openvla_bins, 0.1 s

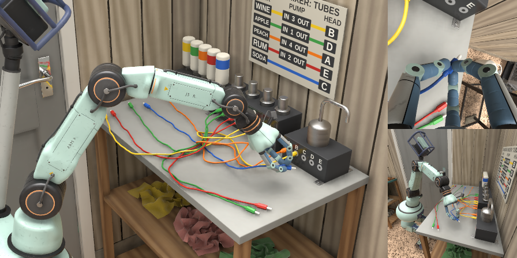R 266 101 1677, 62 70 35, 32 18 -93, 8, tips 0 -12 146, 7 4 143, -13 9 147. Base. Camera 975, 1 -88 -48

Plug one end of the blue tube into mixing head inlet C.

129 127 134 128 117 119 0 128 128 128 128 128 128 128 128 128 128 128 128
